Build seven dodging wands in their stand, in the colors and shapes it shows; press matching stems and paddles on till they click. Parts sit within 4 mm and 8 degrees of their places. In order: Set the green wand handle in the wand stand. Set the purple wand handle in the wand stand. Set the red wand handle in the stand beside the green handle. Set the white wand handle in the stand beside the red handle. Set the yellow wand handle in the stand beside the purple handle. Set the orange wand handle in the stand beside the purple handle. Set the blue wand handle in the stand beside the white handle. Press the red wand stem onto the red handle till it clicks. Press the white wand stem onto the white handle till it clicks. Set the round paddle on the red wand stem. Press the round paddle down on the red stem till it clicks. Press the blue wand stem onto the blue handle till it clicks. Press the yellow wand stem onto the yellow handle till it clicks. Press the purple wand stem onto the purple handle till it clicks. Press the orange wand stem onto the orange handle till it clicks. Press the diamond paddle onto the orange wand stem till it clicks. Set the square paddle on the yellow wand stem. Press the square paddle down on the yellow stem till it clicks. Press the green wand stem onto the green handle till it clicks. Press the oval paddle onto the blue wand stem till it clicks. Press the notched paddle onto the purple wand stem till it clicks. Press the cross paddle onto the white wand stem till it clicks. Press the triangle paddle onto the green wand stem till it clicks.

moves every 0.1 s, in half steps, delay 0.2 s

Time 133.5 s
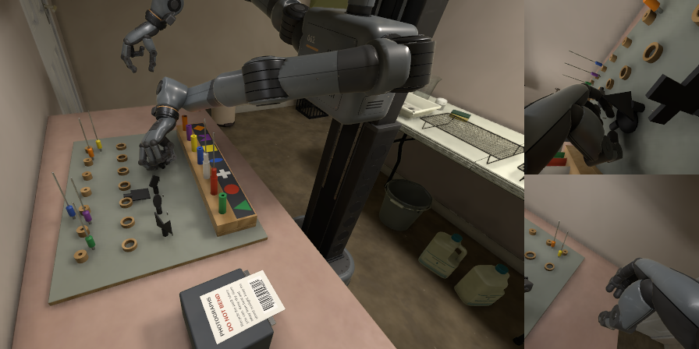C537 R408571477500600500405500468035t517521624i526573625m506572625r487540567e491512549 L439619405531590469548513587012t517473607i526434609m506457575r487460566e505546390

L500502500
L500504500
L502506501
L503506499
L501506498
L500508500
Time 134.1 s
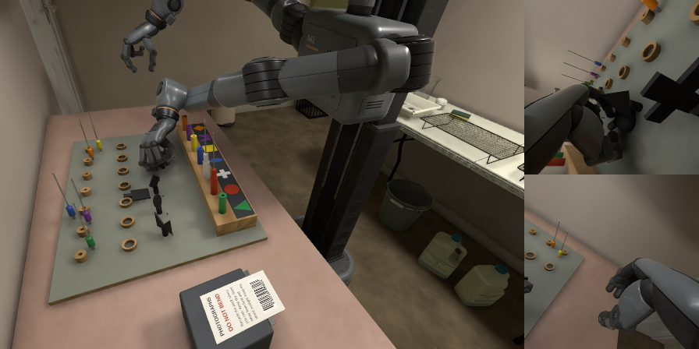C537 R408571477500600500405500468035t517521624i526573625m506572625r487540567e491512549 L439620405531590469548513586012t517473607i526434609m506457575r487460566e505547390

L500508500
L500500500t501500501
hold
hold
L501500498
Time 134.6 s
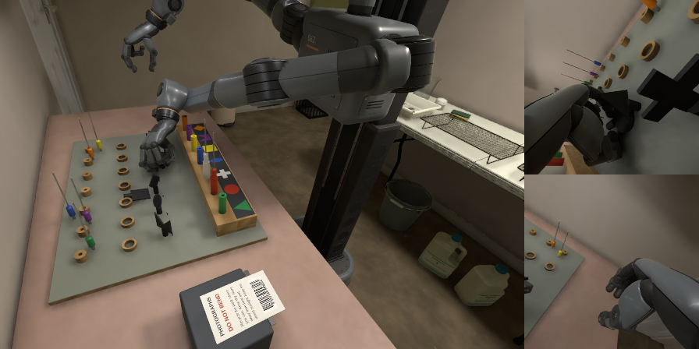C537 R408571477500600500405500468035t517521624i526573625m506572625r487540567e491512549 L439620405531590469548513586011t517473607i526434609m506457575r487460566e505547390

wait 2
Lt500497500i500504500
Lt500495500i500505500
Li500505500
Li499505500
Li499505500
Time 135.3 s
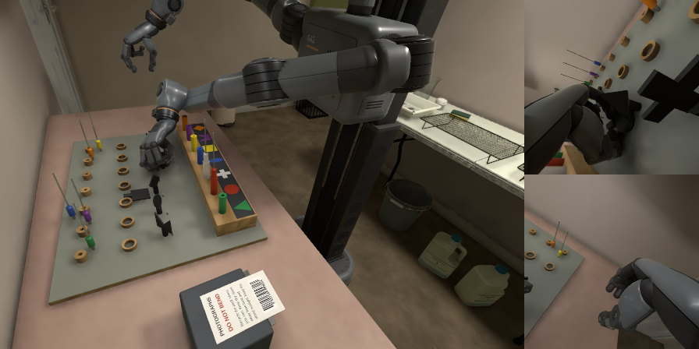C537 R408571477500600500405500468035t517521624i526573625m506572625r487540567e491512549 L439620405531590469548513587007t517470608i525438609m506457575r487460566e505547390

Lt500499500i500505500
Lt500497500i500505500
Lt500501500i500501500
L502502501t500499499i500502498m500500499r500500499
Lt501497498i500504497m500500497r500500497
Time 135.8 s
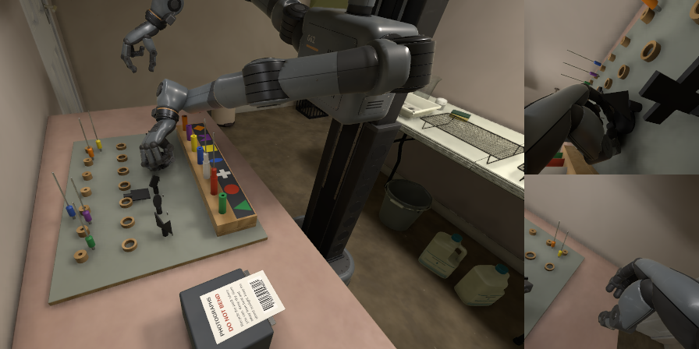C537 R408571477500600500405500468035t517521624i526573625m506572625r487540567e491512549 L439620405531590469548514587001t517468608i525444610m506457575r487460566e505547390

hold
Li500503499m500500497r500500497
L500500500i500502500m500500497r500500497
Lm500500497
Lr500499499
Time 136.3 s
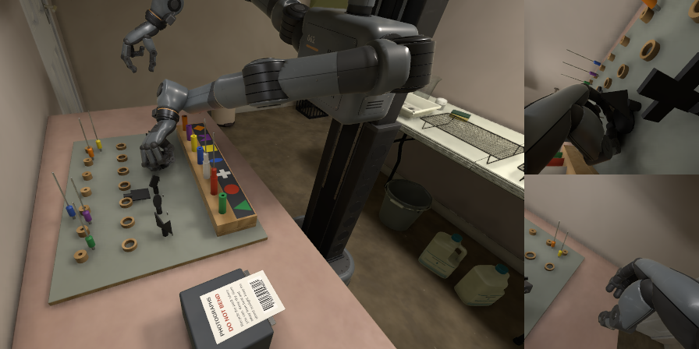C537 R408571477500600500405500468035t517521624i526573625m506572625r487540567e491512549 L439620405531590469548513587001t517468607i525445608m506456571r487460563e505547390

hold
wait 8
L504498495
L508496492
L512494488
L515494485
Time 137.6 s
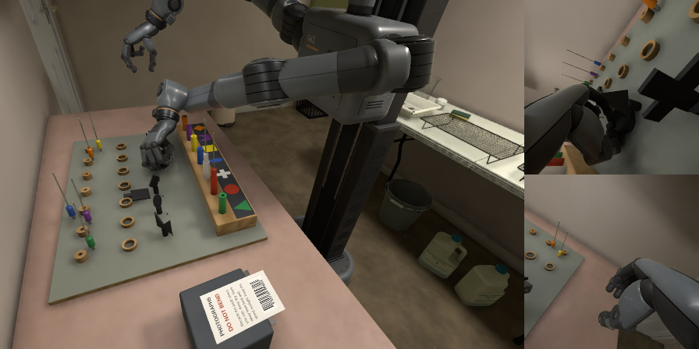C537 R408571477500600500405500468035t517521624i526573625m506572625r487540567e491512549 L439620405531590469548513586001t517468607i525444609m506456569r487459561e505547389

L516494483
L515494485
L512484488
L508474492
L503480497
